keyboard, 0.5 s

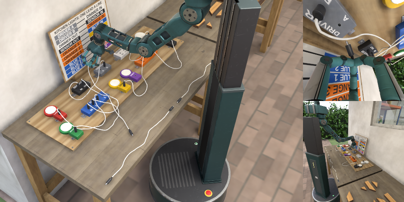R -339 1251 1502, -44 84 -30, -17 -41 -90, 0, tips 0 -6 136, 6 3 137, -7 4 137. Base. Camera 1346, 1 71 70, 100 -1 0

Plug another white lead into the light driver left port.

> f1 z3 thumb 0 -10 12 index 11 6 20 middle -12 7 20
